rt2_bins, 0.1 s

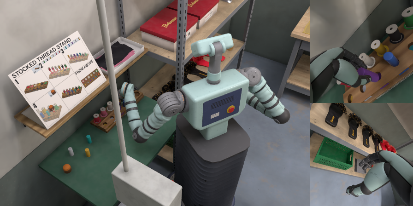R 223 -300 9, 0 0 -100, 100 1 0, 55, tips 13 5 105, 18 73 105, 3 73 106. L 467 377 112, 0 -1 -100, -85 -52 1, 17, tips 13 -24 104, 18 -52 105, 3 -55 106. Base. Camera -938 770 1544, 64 -30 -71, -44 -90 -2

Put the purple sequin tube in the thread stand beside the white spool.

0 128 128 128 128 128 128 79 128 128 128 128 128 128 128 128 128 130 130 128 128 128 128 249 128 128 128 128 128 128 128 128 128 128 128 128
